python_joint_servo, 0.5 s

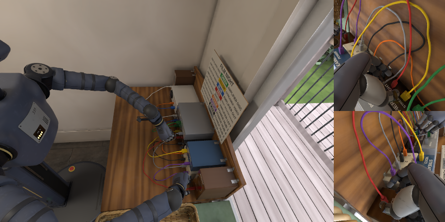R joints 79 36 -97 60 119 -36 -101, 724 -208 61, 61 -8 -79, -5 99 -13, 20, tips 15 23 124, 15 72 125, 6 43 74, -10 40 65, -22 40 58. L joints 65 23 -71 78 48 -61 -55, 684 89 74, 64 37 -67, -4 89 45, 19, tips 15 -24 125, 15 -73 125, 7 -44 74, -10 -40 67, -22 -39 60. Torso joints 679. Base. Camera 531 -439 870, 14 66 -74, 99 -12 9
right.servo_j([1.378, 0.625, -1.689, 1.048, 2.072, -0.627, -1.770])
right.gripper.move(0.020)
right.move_thumb(0.015, 0.023, 0.124)
right.move_index(0.015, 0.072, 0.125)
right.move_middle(0.006, 0.043, 0.074)
right.move_ring(-0.010, 0.040, 0.065)
right.move_little(-0.022, 0.040, 0.058)
left.servo_j([1.128, 0.395, -1.234, 1.359, 0.835, -1.070, -0.960])
left.gripper.move(0.019)
left.move_thumb(0.015, -0.024, 0.125)
left.move_index(0.015, -0.073, 0.125)
left.move_middle(0.007, -0.044, 0.074)
left.move_ring(-0.010, -0.040, 0.067)
left.move_little(-0.022, -0.039, 0.060)
torso.move(0.679)
base.move(0.000, 0.000, 0.000)

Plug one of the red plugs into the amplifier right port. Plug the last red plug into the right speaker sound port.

right.servo_j([1.599, 0.792, -1.914, 1.548, 1.779, -0.477, -1.251])
right.gripper.move(0.018)
right.move_index(0.015, 0.070, 0.125)
right.move_middle(0.006, 0.043, 0.073)
right.move_ring(-0.010, 0.040, 0.066)
right.move_little(-0.021, 0.040, 0.059)
left.servo_j([1.092, 0.694, -1.111, 1.855, 0.921, -1.185, -0.773])
left.gripper.move(0.018)
left.move_index(0.015, -0.070, 0.125)
left.move_ring(-0.010, -0.040, 0.066)
torso.move(0.682)
